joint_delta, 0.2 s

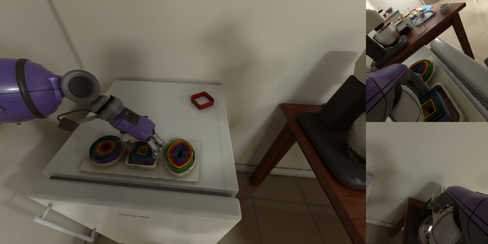R joints 149 45 -59 96 -94 115 -131, 468 -201 426, 0 0 -100, 100 0 0, 96, tips 15 -12 123, 21 106 124, 4 106 125, -13 107 122. L joints 93 91 -75 128 109 -52 -46, 358 250 30, 0 1 -100, -29 96 0, 52, tips 15 -12 124, 24 -80 125, 7 -79 124, -10 -43 56. Torso joints 369. Base. Head 26 45. Camera 177 35 401, 64 31 -70, 44 -90 0

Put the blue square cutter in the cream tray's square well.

R500499500500500500500500 L500499500500498497502502t500501500i500499500m500498500r500500500 B500500500 E501500
